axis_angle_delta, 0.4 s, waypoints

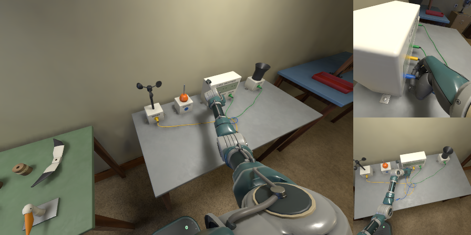R 651 -564 31, 47 -7 -88, -15 -99 -1, 1, tips 15 36 106, 18 57 108, 6 45 63, -10 43 56, -22 42 51. Base. Head -24 48. Camera 123 -37 647, 61 -27 -74, -41 -91 0

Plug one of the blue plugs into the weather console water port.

position: 0.3 0.0 0.2; rotation: -0.21 -0.73 0.65 0.6; gripper: 0.0; thumb: 0.6 2.2 -1.5; index: 0.5 -2.2 -1.6; middle: 0.0 -0.1 0.1; ring: 0.0 0.0 0.0; little: 0.0 0.0 0.0
